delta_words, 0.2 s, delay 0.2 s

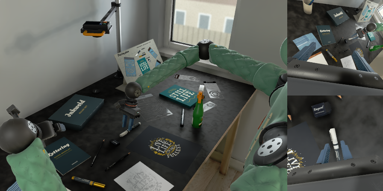R -79 841 1125, -16 97 -19, -75 0 66, 32. L -315 537 668, -4 62 79, 92 -28 27, 110. Base. Camera 882, 1 50 87, 100 -1 0

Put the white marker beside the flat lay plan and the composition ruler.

R left 5 down 22 near 3 ccw 1 L right 0 tipaway 0 B500500500
